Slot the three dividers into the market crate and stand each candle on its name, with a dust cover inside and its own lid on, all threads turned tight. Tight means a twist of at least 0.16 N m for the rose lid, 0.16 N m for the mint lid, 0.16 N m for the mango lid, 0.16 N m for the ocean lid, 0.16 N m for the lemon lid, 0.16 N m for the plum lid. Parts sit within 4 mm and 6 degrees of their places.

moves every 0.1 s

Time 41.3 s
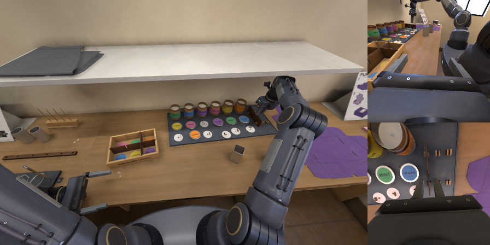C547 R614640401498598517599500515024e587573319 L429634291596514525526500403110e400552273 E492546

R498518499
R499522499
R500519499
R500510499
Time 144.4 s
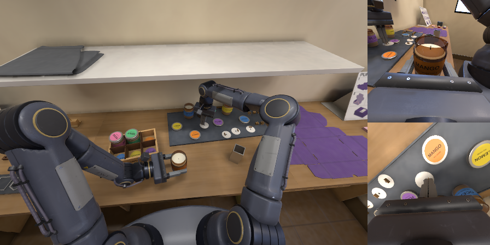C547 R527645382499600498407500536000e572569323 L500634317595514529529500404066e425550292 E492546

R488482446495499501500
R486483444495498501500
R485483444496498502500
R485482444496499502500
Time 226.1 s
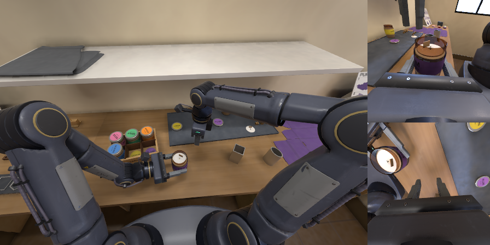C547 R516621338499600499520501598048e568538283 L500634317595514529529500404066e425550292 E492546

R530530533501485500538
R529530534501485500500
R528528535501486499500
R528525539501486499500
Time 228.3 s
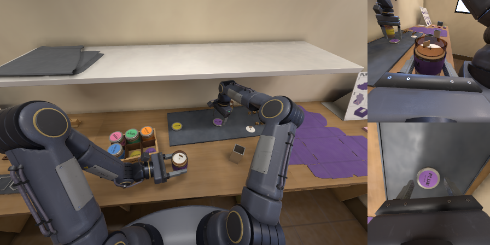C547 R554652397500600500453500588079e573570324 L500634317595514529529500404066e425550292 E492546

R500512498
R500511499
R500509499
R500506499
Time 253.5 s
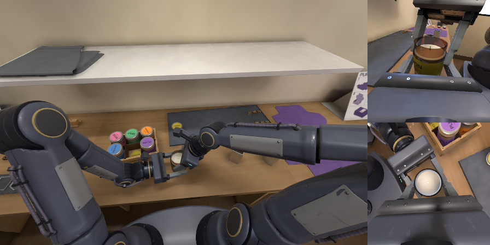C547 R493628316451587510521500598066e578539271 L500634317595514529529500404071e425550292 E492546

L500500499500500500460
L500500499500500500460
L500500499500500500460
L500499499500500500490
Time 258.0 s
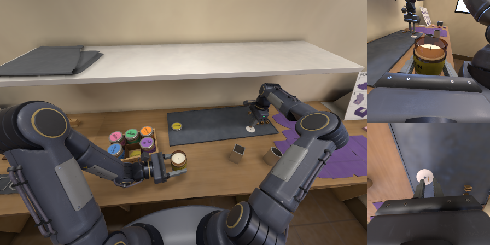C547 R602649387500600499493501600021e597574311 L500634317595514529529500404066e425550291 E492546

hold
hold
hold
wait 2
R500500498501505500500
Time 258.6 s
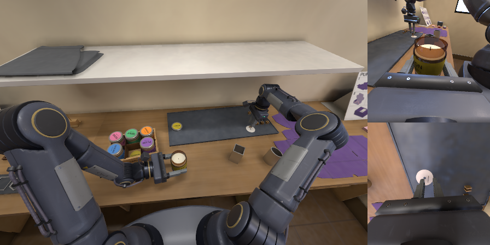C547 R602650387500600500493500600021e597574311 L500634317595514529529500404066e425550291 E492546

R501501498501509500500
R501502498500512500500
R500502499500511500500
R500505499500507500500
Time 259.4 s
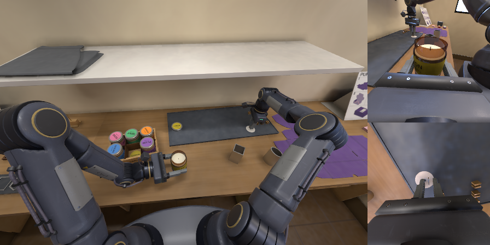C547 R602655387500600500510500599021e598575311 L500634317595514529529500404066e425550291 E492546

hold
hold
R499499499500500500479
hold
hold
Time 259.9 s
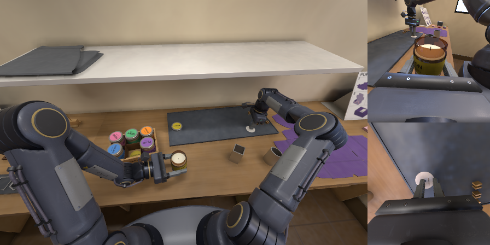C547 R602655387500600500510500599015e598575311 L500634317595514529529500404066e425550291 E492546

hold
hold
hold
R500495499
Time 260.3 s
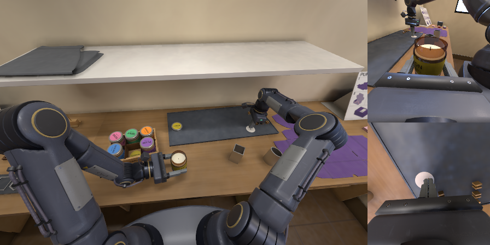C547 R602655387500600500510500599000e598575311 L500634317595514529529500404066e425550291 E492546

R500490499
R493484495500499500500
R481482488500498500500
R469480481500496501500
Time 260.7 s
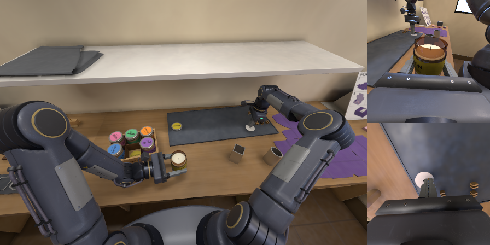C547 R597649384500600500508500600000e597571309 L500634317595514529529500404066e425550291 E492546

R460480474499494502500e497477481
R456481471498493503500
R453482470498493503500
R451483469499493503500
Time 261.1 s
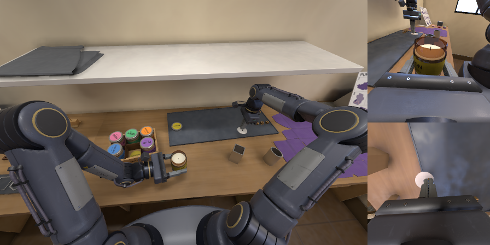C547 R579642372496600498498502600000e594561300 L500634317595514529529500404066e425550292 E492546

R452485469499493503500
R452486469498492503500
R452487470499492504500
R452487470499493504500
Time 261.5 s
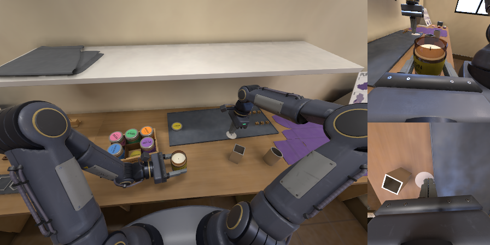C547 R559636360492600496487503599000e590553293 L500634317595514529529500404066e425550292 E492546

R454486469499493504500
R454485469499492503500
R456484469499492503500
R457481470499493504500
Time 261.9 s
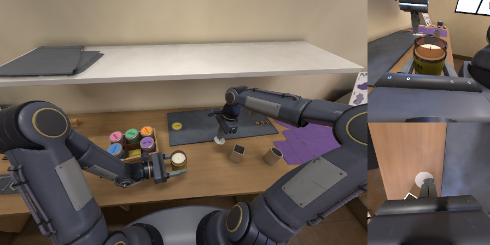C547 R540630347488599494476503597000e586547287 L500634317595514529529500404066e425550292 E492546

R456478470499493504500e493493491
R454476470499493503500
R455475472499493503500
R454475472500492504500
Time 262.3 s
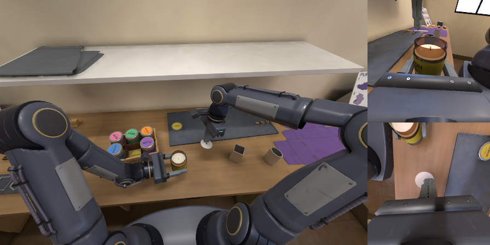C547 R521620335484598492466503594000e582544284 L500634317595514529529500404066e425550292 E492546

R454476472500492504500
R454481472500493504500
R453486472499493504500
R457492474499494503500
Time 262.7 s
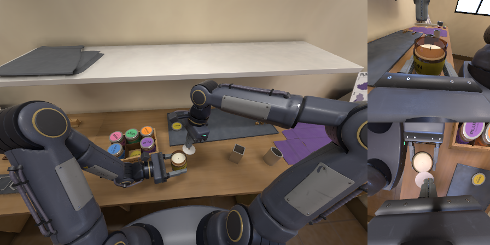C547 R501613323480597489456501590000e578543286 L500634317595514529529500404066e425550292 E492546

R465498479500496503500
R477502485500497502500
R489505492
R497505498
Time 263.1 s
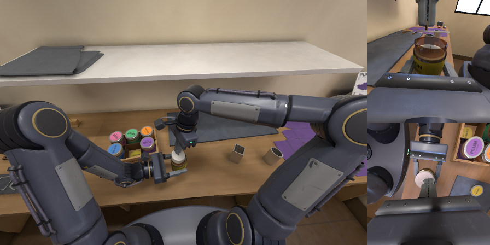C547 R493614318479597488453501588000e575544291 L500634317595514529529500404066e425550292 E492546

hold
hold
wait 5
R501500499
hold
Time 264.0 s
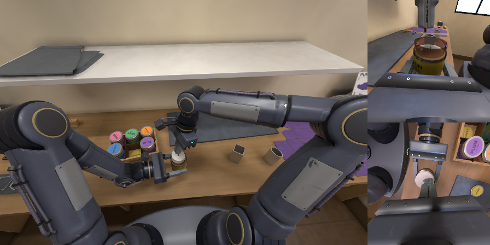C547 R493614318479597488453500588000e575544291 L500634317595514529529500404066e425550292 E492546

R501500499
hold
hold
R500503499
R499508499500500501500
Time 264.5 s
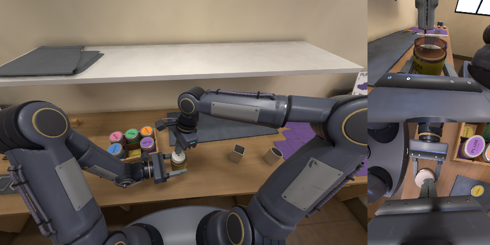C547 R494616318479597488453500588000e575544291 L500634317595514529529500404066e425550292 E492546

R500510499
R502508500
R502507500
R501507499501500499500
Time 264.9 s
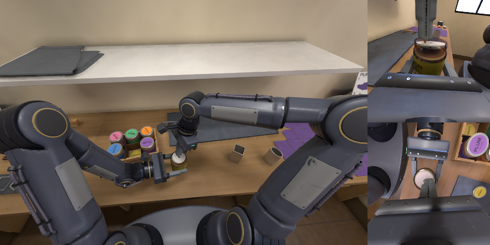C547 R494619318478597488453500588000e575544292 L500634317595514529529500404066e425550292 E492546

R500506499504500494500
R499504499507500489500
R498504499508500486500
R498503499507500486500
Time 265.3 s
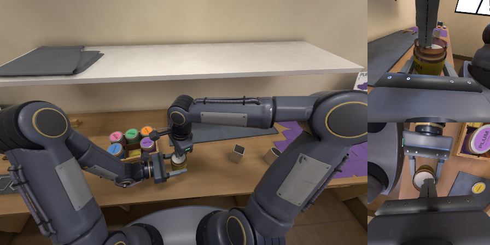C547 R493622318494600497453499588000e570544295 L500634317595514529529500404066e425550292 E492546

R499502499505500491500
hold
hold
R501499499
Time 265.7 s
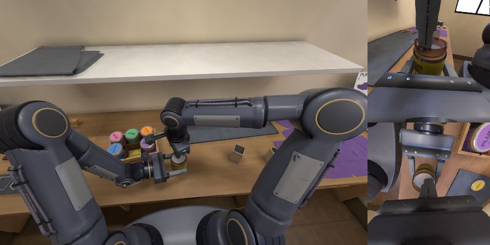C547 R493622318499600500453499588000e567544297 L500634317595514529529500404066e425550292 E492546

R500499499500500500510
R500499499500500500508
hold
hold
hold
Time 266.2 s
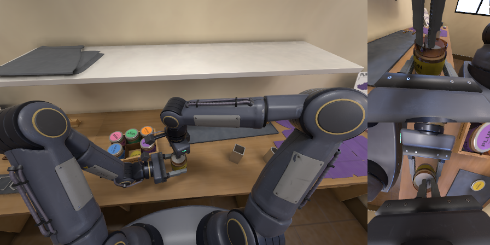C547 R493622318499600500453499588007e567544297 L500634317595514529529500404066e425550292 E492546

hold
R500498499
R500490498
R501482500
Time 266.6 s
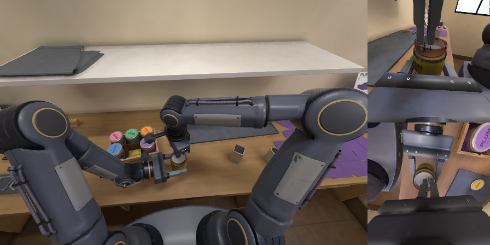C547 R493619318499600500453499588007e567544296 L500634317595514529529500404066e425550292 E492546

R506480511500498500500e505501500
R511484523500496499540
R514495534500493499540
R514507538500491500540
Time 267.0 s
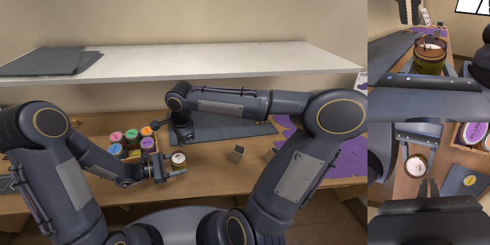C547 R498615329500600500446500584015e569545298 L500634317595514529529500404066e425550292 E492546

R509522537500490500540
R503533535500490500540
R497539536501490500540
R493538537501490500528
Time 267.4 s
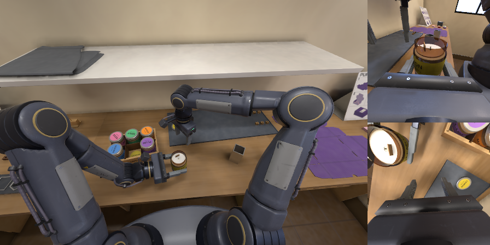C547 R498629345500600500434500576073e568552309 L500634317595514529529500404066e425550292 E492546

R489533542501490500500
R488527547501490500500
R488522550501490500500e480534534
R488519550501490500500
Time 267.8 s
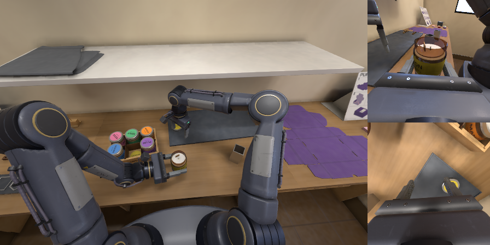C547 R493640365500600500424500565079e560565324 L500634317595514529529500404066e425550292 E492546

R489517551501489500500
R490515547501490500500
R492514540501492500500
R494512532501495500500
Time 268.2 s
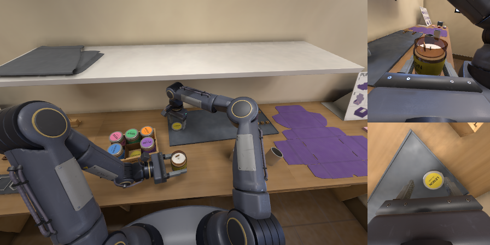C547 R489648384500600500416500554079e550578333 L500634317595514529529500404066e425550291 E492546

R497509518501497500500
R498506506
R499502500
hold
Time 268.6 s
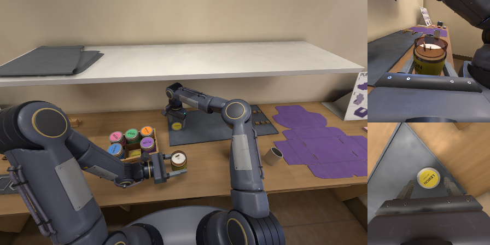C547 R489650387500600500415500553079e547582335 L500634317595514529529500404066e425550291 E492546

hold
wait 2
R500504499
R500509499
R501512499
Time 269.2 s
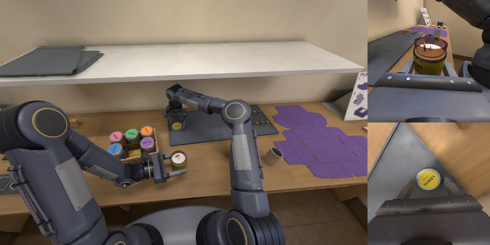C547 R489653387500600500415500553079e547582335 L500634317595514529529500404066e425550291 E492546

R501511499
R500509499
R500507499
hold
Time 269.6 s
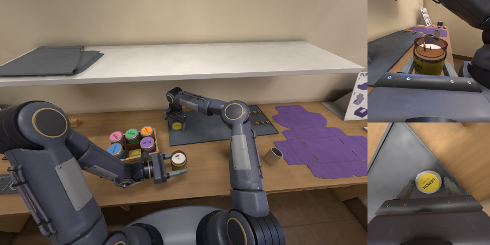C547 R489656387500600500415500553079e547584336 L500634317595514529529500404066e425550291 E492546

hold
R500499499500500500460
R500499499500500500460
R500499499500500500460
R501499499500500500460
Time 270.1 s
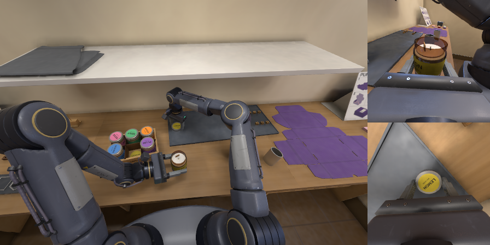C547 R489656387500600500415500553067e547584336 L500634317595514529529500404066e425550291 E492546

R501499499500500500490
R500499499500500500490
R500498499500500500490
R500494499
R501488497
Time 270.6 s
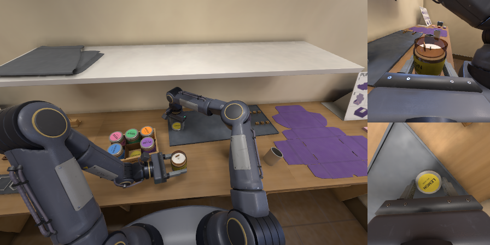C547 R489656387500600500415500553066e547584336 L500634317595514529529500404066e425550291 E492546

R501481486502498501500
R501478474504496501500e518478489
R502474463505493500500e523473484
R502472457505491500500
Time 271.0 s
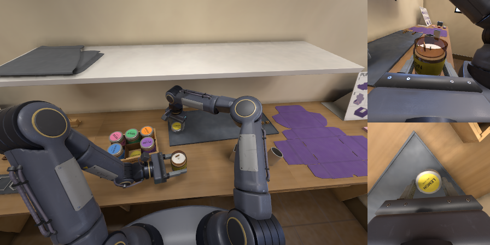C547 R489647378499600505412497548066e553575331 L500634317595514529529500404066e425550291 E492546

R502470453505490500500
R503469451505490499500
R502467453504490499500
R501464454502490499500
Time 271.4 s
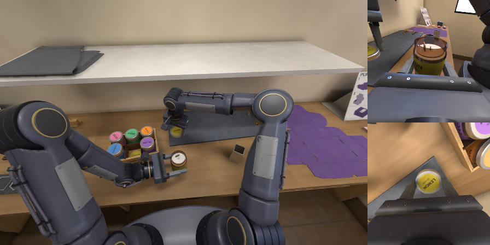C547 R490634359499599513406494534066e561561320 L500634317595514529529500404066e425550291 E492546

R502461456499489499500
R502459457497489498500e510483480
R503462456495490498500
R504467453494490498500
